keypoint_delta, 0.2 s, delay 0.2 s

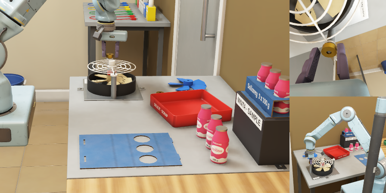R -128 466 1741, 0 100 0, -100 0 4, 36. Base. Camera 572, 1 34 94, 100 -4 0

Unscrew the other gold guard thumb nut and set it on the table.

R508500513475500458524500545 B500500500
